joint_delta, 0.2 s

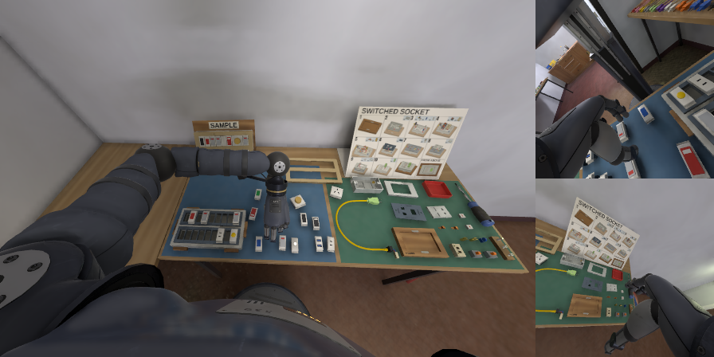R joints 88 112 -69 129 -97 73 -146, 360 -470 351, 0 0 -100, 97 -25 0, 96, tips 15 -12 123, 21 106 124, 4 106 125, -13 107 122, -28 104 102. L joints 65 26 -90 97 104 -87 -100, 350 60 81, 0 0 -100, 98 19 0, 53, tips 15 -13 124, 24 -81 126, 6 -80 125, -10 -40 65, -22 -39 59. Torso joints 753. Base. Camera 122 17 656, 59 14 -80, 23 -97 0

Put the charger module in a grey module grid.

R500501500500501500500500 L495395506433493507535501t500499500i500500500m500500500r500500500l501500499
